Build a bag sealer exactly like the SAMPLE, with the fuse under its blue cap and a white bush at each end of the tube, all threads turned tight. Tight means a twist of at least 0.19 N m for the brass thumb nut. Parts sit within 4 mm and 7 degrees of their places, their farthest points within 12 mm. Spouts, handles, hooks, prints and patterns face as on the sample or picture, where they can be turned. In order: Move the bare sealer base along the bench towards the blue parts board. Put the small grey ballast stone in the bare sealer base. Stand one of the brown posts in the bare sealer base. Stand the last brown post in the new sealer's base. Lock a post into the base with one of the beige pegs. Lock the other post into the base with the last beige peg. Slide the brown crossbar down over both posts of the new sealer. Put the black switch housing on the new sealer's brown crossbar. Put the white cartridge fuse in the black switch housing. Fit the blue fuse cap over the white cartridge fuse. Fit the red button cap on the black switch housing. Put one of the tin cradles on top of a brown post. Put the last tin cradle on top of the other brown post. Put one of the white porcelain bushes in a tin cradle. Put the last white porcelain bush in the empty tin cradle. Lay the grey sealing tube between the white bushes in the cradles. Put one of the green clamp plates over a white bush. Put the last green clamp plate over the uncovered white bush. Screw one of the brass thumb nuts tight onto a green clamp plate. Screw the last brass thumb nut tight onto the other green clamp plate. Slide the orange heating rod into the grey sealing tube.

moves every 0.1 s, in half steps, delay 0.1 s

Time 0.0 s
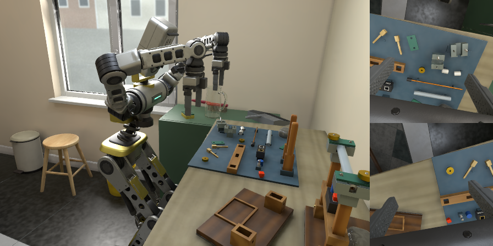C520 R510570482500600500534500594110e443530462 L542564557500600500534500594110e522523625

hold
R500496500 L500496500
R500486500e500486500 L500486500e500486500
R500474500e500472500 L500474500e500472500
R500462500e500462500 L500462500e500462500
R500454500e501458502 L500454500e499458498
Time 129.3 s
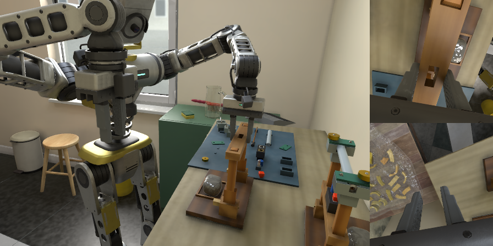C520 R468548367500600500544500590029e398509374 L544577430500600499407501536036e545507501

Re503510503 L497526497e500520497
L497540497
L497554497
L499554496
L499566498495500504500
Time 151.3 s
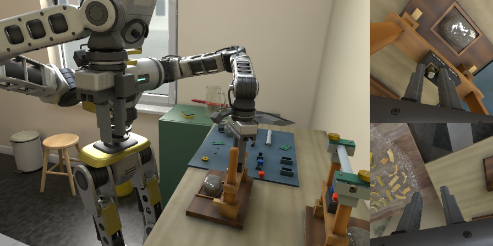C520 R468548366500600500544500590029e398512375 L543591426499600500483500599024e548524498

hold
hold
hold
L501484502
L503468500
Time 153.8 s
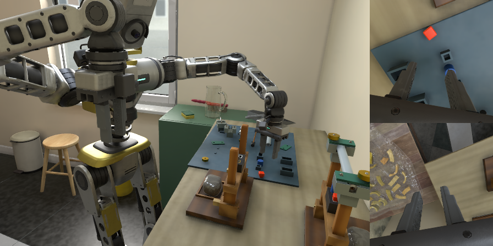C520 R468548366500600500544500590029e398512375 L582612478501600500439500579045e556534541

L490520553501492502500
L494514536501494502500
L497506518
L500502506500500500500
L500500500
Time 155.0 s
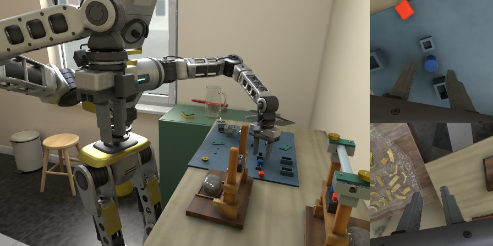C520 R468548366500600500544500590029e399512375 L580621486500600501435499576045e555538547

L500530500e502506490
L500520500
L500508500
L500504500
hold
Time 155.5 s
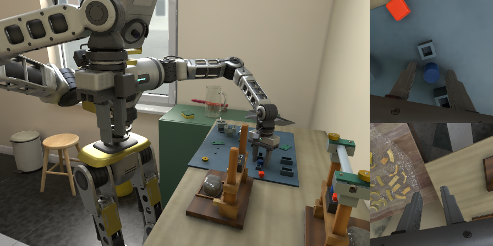C520 R468548366500600500544500590029e398512375 L580626486500600501435500576045e555539545

hold
L500500500498500501460
L500500500498500501460
L500500500500500500467
hold
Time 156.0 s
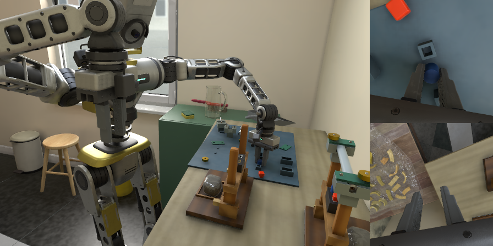C520 R468548366500600500544500590029e398512375 L580627486500600500435500576021e555540546

hold
hold
L500484500
L500466497
L503456479500494500500
L507456458500486500500
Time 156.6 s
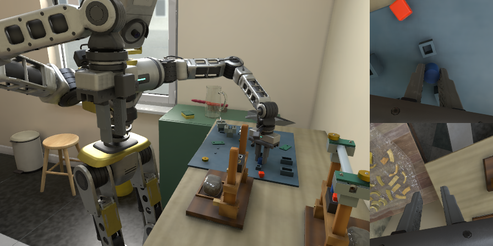C520 R468548366500600500544500590029e398512375 L580623486500600500436500576021e555538546

L510458434500478500500
L512460417500474500500
L515460409500472500500
L514460408500470500500
L512460409502470499500
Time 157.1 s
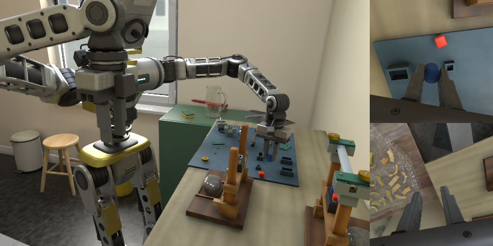C520 R468548366500600500544500590029e398512375 L583611467499600500421500561021e557535531

L508458410500470497500
L495456413499468498500e482480416
L477454420499466498500e480476426
L453452432500466500500e480476451
L434454446500466500500
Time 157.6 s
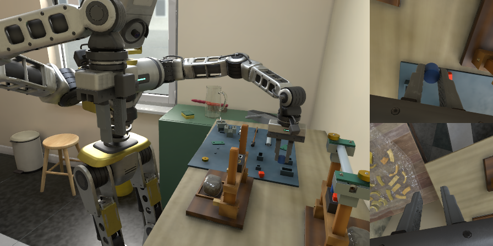C520 R468548366500600500544500590029e398512375 L581598441500600501405500531021e552530505

L423454461500468500500
L415458470500470500500
L412460472500470500500
L411460475500470500500
L418464477500472500500
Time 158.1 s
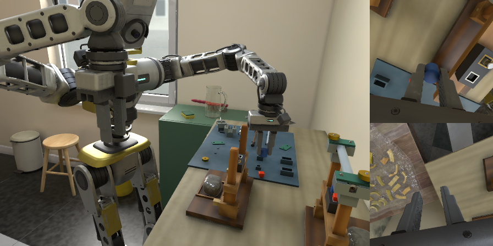C520 R468548366500600500544500590029e399512375 L561587431500600500400500505021e549522502

L428472479500476500500
L442484484500480503500
L458496488500486503500
L479510494500492500500
L493518498
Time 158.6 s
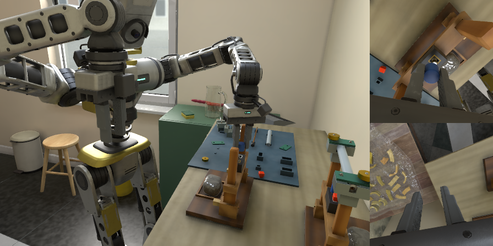C520 R468548366500600500544500590029e399512375 L543581426500600500401500484021e545516498

L500514500
hold
hold
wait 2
L501510502
L503518503
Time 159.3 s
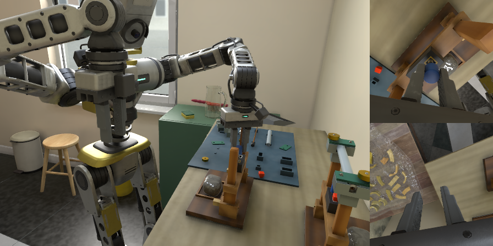C520 R468548366500600500544500590029e398512375 L542583426500600500401500483021e546517497

L503522503
L501522502
L500522500
L500522500
L498522501
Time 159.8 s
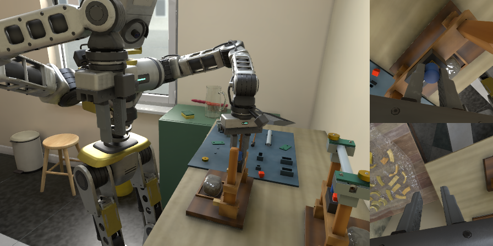C520 R468548366500600500544500590029e398512375 L543589427500600500402500483021e546520497

L500524500e499504496
L500532500
L501540502
L500542503
L501540502
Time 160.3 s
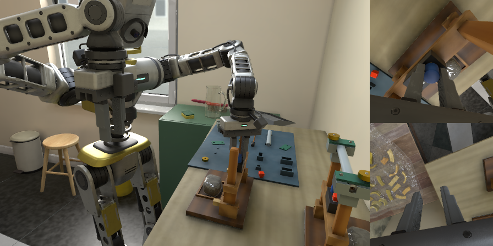C520 R467548367500600500544500590029e398512374 L542590426501600499402501483021e546520497

hold
hold
L501522502
L501506502501502502516
L501502502
L500500500
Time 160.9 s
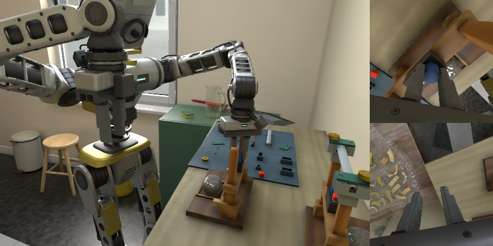C520 R468548366500600500544500590029e399512374 L543591427500600500401500483037e546520497

hold
hold
hold
L500484500
L500464500
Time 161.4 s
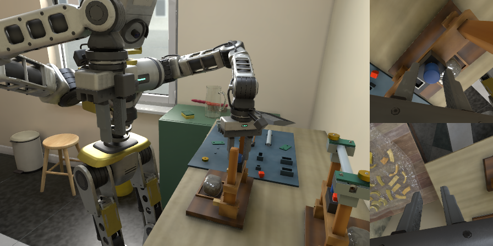C520 R468548366500600500544500590029e399512375 L543590427500600500401500483037e546520497

L500444500
L500432500
L504436502500496500500
L507450502501494502500
L518472506503488500500
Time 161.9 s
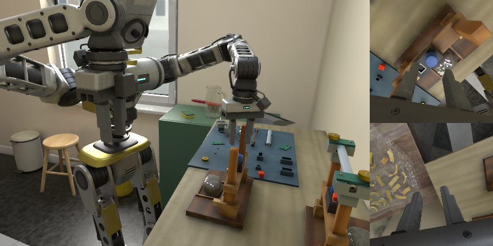C520 R468548366500600500544500590029e398512375 L543576427500600500402500482037e545514499

L528492508502482499500
L539512512500474500500
L546526514500468500504
L550536516500466500500
L550540516499464498500
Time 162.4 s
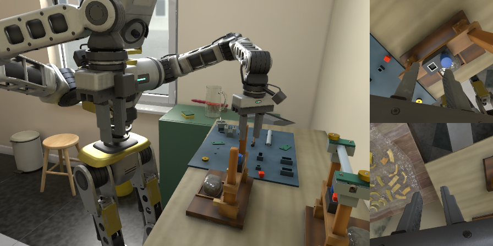C520 R468548366500600500544500590029e398512375 L551575429500600501407500463040e546514501

L548542520499464498500
L546544521500466500500
L542544525500466500500e510514512
L536544527500464500500
L531542531500464500500
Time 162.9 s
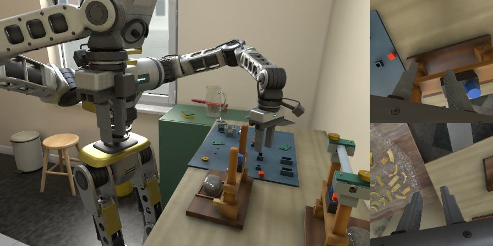C520 R468548366500600500544500590029e398512375 L564587435500600500425500434041e549519504

L528544537502466499500
L523544540502466499500
L519544544500464500500
L514542548499464498500
L511542551499466498500
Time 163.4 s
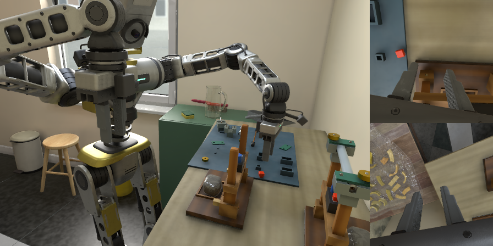C520 R468548366500600500544500590029e398512375 L571599445500600501452501412041e553523512

L510544552500466500500
L508544550501466502500e511524541
L507538546500470500500e509524539
L507532539500474500500
L504524530500480500500
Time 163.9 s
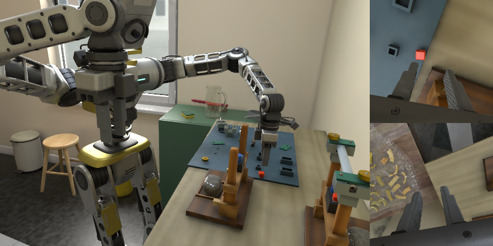C520 R468548366500600500544500590029e398512375 L574610459500600500482500402041e556528523

L504516520500486500500
L503508510
hold
hold
hold
hold
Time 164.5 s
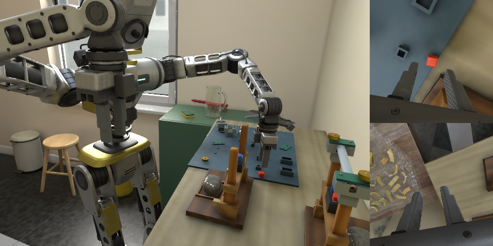C520 R468548366500600500544500590029e399512375 L575614464500600500493500400041e556529527

L500512500500498500500
L499526498e503520497
L499536498e504532499
L502538499e503532497
L501534502e502522496
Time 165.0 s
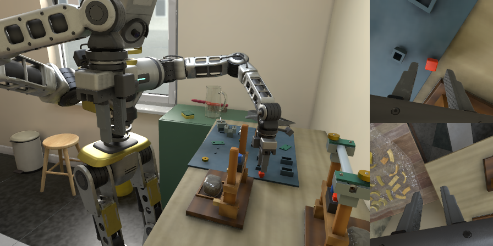C520 R468548366500600500544500590029e398512374 L575621464500600501494501400041e557535526

L500528500499500498500
L500520500
L500512500
hold
hold
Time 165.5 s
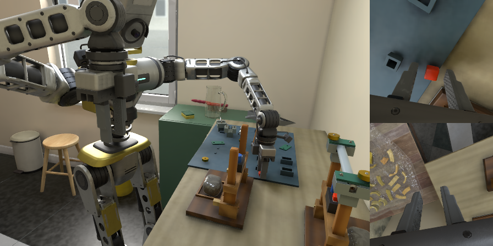C520 R468548366500600500544500590029e398512374 L575626464500600500494500400041e557537525

L500500500500500500460
hold
hold
hold
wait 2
L500482500
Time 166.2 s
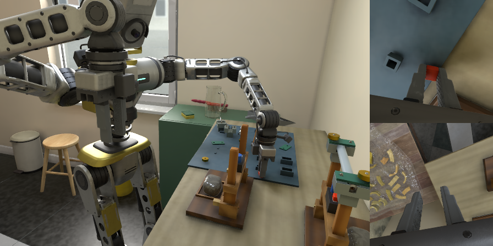C520 R468548366500600500544500590029e398512374 L575626464500600500494500400017e557537525

L499460498
L499434498
L500420497
L502422490501506502500
L502434480501514502500
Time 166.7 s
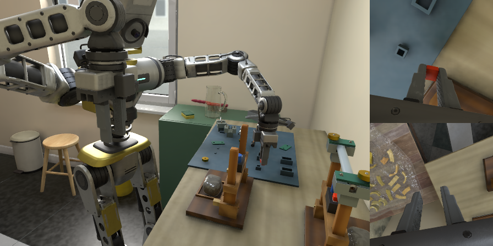C520 R468548366500600500544500590029e398512374 L575609463500600500492500400017e556529528

L504448468500524500500
L507460458500532500500
L507472455500536500500
L507480452500538500500
L506484451500538500500
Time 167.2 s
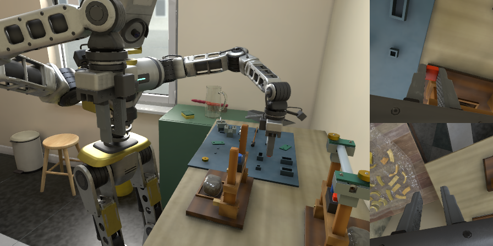C520 R468548366500600500544500590029e398512374 L576599453500600500467500406017e555527521

L506484451499538498500
L505486454499538498500
L504488455500538500500
L499488459500538500500
L495486463500538500500
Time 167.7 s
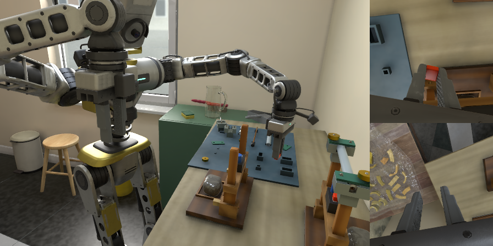C520 R468548366500600500544500590029e398512374 L577594439500600500432500427017e552529506

L490486469500538500500
L484486474499538498500
L479486478499538498500
L475486482500536500500
L470486489500536500500
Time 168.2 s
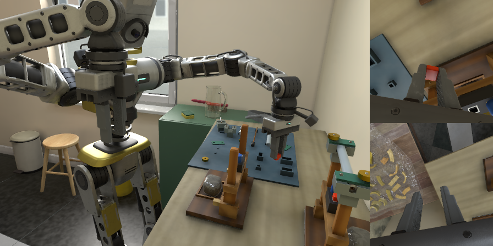C520 R468548366500600500544500590029e398512374 L573591432501600500412500453017e550528501

L465486493500538500500e497482503
L460486499501538502500
L456486503501538502500
L454486504500538500500
L453484506500538500500
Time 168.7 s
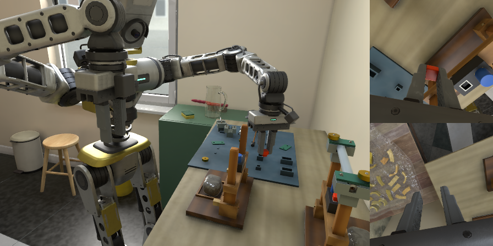C520 R468548366500600500544500590029e398512374 L563587432500600500401500487017e550525502

L451486507501536502500
L452488509501536502500
L454492507498536501500
L458494506498532501500
L468498506501524502500
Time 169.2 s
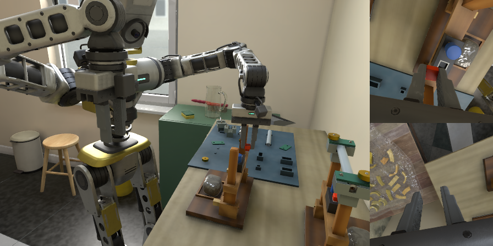C520 R468548366500600500544500590029e398512375 L550584433500600499403500522017e551522505

L478504502501518502500
L487514500500510500500
L494522500
L498516501
hold
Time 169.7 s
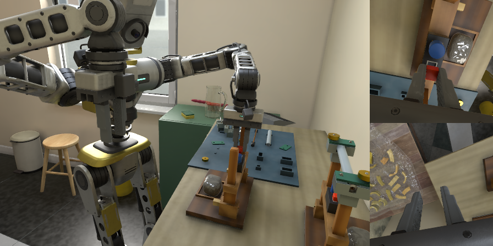C520 R468548366500600500544500590029e398512375 L545587434500600500406500533017e551522506

L500500500500500500500
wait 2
L501508502
L501516502
L501522502
L501524502
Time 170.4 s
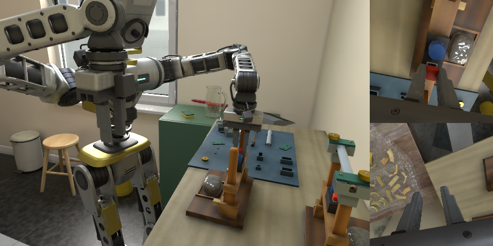C520 R468548366500600500544500590029e398512375 L545588434500600500406500533017e551524506

L501524502
L500524500
L500534500
L501542502
hold
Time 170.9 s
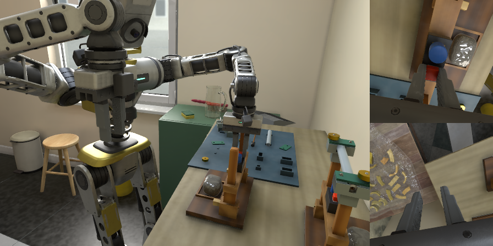C520 R467548367500600500544500590029e398512374 L545591434501600499406501533017e551525506

hold
L500542500
hold
L500538500
L500522500
L500504500501502502516
L500500500
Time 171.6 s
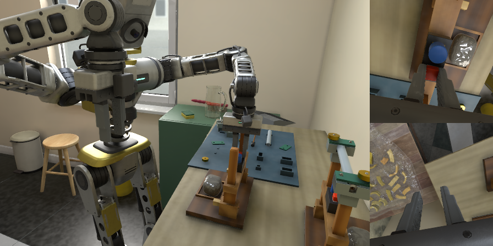C520 R467548366500600500544500590029e398512374 L545591434500600499406501533017e551525505

L500500500500500500500
hold
hold
hold
L502484499
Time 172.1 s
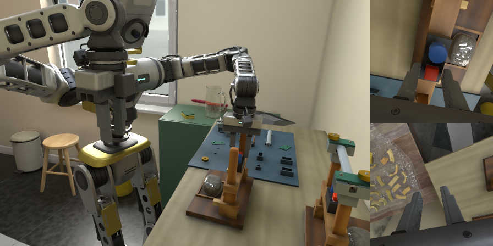C520 R468548366500600500544500590029e398512375 L545591434500600500406500534033e552525506

L500464500e494474502
L500442500e491466502
L500428503
L502428514
L504436533
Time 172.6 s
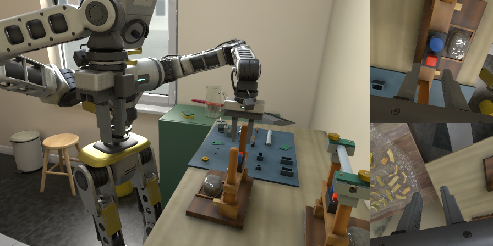C520 R468548366500600500544500590029e399512375 L546576436500600500406500534033e550517508

L507454562501498502500
L509470586501496502500
L513484599500496500500
L515492602500496500500
L514496603
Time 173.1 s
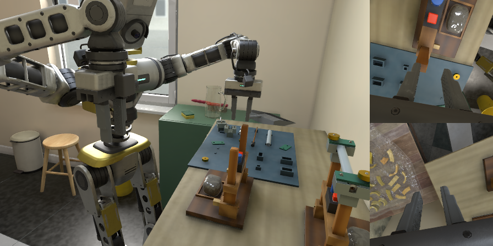C520 R468548366500600500544500590029e399512375 L548568456500600499405500531033e552515525

L514498603503496500540e493510600
L512498602503496500540e486512598
L512498602500496500535
L514504603
L514510603501498502500
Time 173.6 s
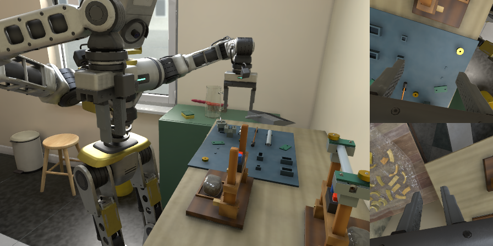C520 R468548366500600500544500590029e398512375 L552567484500600499404500528080e550519554

L513518599503496500500
L511526598
L513534596503498500500
L513542593501496502500
L512546592500496500500
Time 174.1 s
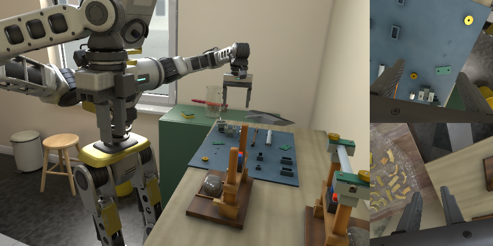C520 R468548366500600500544500590029e398512375 L555575514500600500403500525080e535537582

L512546592
L512546592502498499500
L512546592502496499500e431552539
L511548590501496502500
L512548589501496502500e432528531
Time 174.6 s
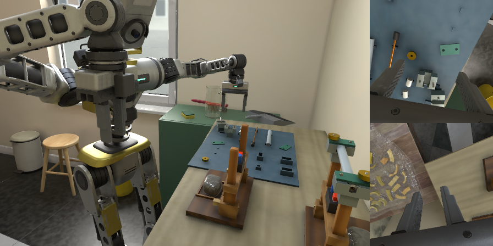C520 R468548366500600500544500590029e398512375 L558587537500600500403500522080e519549593

L511546588
L510544580502498499500
L509540563
L507536546500498500500
L503532526
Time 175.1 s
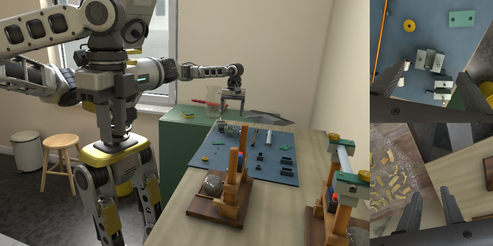C520 R468548366500600500544500590029e398512375 L561599558500600500402500520080e503554599

L501526507
L500516500
hold
hold
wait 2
L502514499e497510500
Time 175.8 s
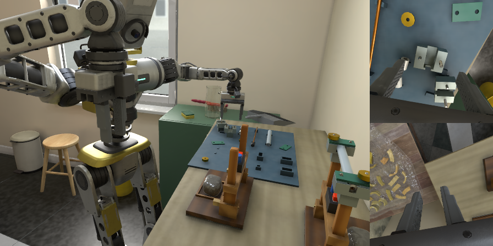C520 R468548366500600500544500590029e398512375 L561604560500600500402500520080e501554600

L502530499
L503538500499500498500
L503540500
L500538500
L500534500
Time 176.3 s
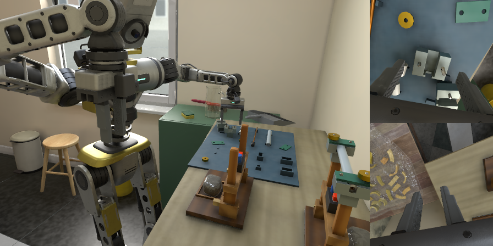C520 R468548366500600500544500590029e398512375 L562612560500600500402500520080e501555600

L500530500
L500528500e503506497
L500522500
L500512500
L500506500
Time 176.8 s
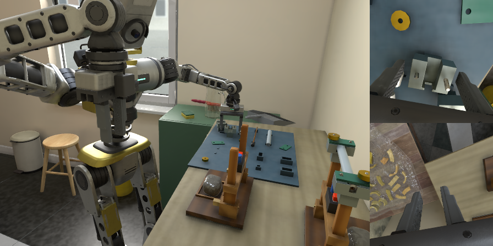C520 R468548366500600500544500590029e398512375 L562620560500600500402500520080e502555600

hold
hold
L500500500500498500460
L500500500500498500460
L500500500500500500460
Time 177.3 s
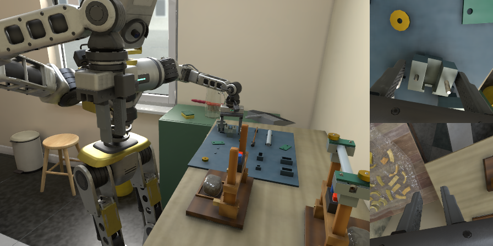C520 R468548366500600500544500590029e398512375 L562621560500600500402500519062e502555600

L500498500500500500490
L500498500500500500490
L500500500500500500490
hold
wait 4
L499482498
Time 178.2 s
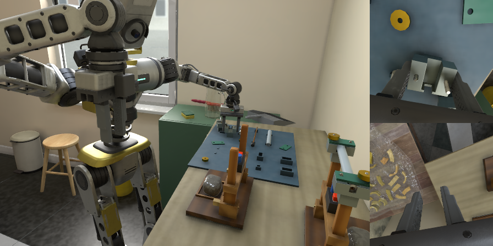C520 R468548366500600500544500590029e398512375 L562621560500600500402500519058e502555600

L499466496
L498456478500502500500
L495450457e520500493
L495450431501502502500
L495452416500504500500
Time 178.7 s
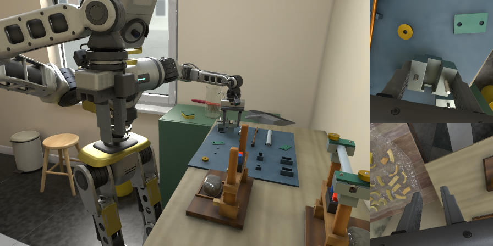C520 R468548366500600500544500590029e398512375 L561610554500600500402500520058e503555599

L492454410500504500500
L491452408500504500500
L493452407500504500500
L494454409500504500500
L492452410500504500500
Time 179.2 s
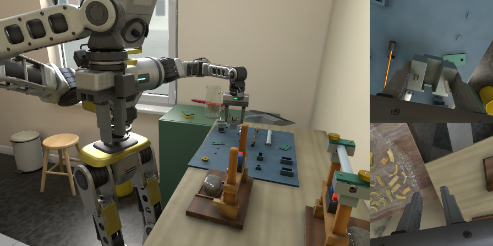C520 R468548366500600500544500590029e398512374 L559597528500600501403500524058e522547592

L492452410
L492454410500504500500
L493454407
L493452407500504500500e552440422
L492452410
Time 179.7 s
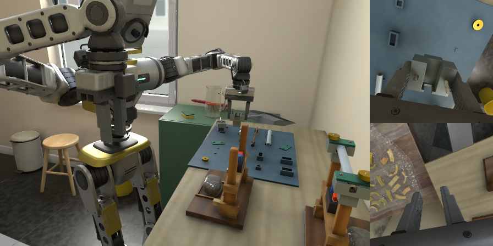C520 R468548366500600500544500590029e398512374 L557584503500600501404500527058e541534575

L492452410497504500500
L492454410498504501500
L492452410500504500500
L493452407500504500500
L492452410500504500500
